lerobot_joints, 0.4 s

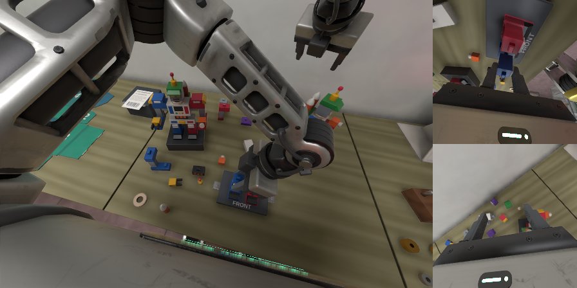R joints 129 22 -125 95 -94 72 96, 561 -155 275, 55 -28 -79, -46 -89 0, 79. L joints 108 -11 -116 105 -72 80 14, 273 -9 84, 2 40 -92, -100 3 0, 31. Torso joints 372. Base. Head 12 54. Camera 112 15 455, 58 12 -81, 21 -98 0
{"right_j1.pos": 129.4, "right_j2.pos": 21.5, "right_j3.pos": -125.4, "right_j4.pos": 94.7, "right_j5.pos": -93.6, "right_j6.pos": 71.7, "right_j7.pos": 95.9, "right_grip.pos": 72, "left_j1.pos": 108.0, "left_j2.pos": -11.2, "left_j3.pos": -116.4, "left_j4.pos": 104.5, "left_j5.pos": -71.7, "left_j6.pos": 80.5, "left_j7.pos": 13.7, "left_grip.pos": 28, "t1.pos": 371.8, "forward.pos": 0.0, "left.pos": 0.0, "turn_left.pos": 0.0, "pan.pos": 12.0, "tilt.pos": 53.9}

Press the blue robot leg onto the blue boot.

{"right_j1.pos": 129.4, "right_j2.pos": 21.5, "right_j3.pos": -125.4, "right_j4.pos": 94.7, "right_j5.pos": -93.6, "right_j6.pos": 71.7, "right_j7.pos": 95.9, "right_grip.pos": 72, "left_j1.pos": 106.6, "left_j2.pos": -11.9, "left_j3.pos": -117.9, "left_j4.pos": 104.0, "left_j5.pos": -73.1, "left_j6.pos": 79.4, "left_j7.pos": 13.7, "left_grip.pos": 0, "t1.pos": 371.8, "forward.pos": -0.2, "left.pos": 0.0, "turn_left.pos": 0.0, "pan.pos": 12.0, "tilt.pos": 53.9}
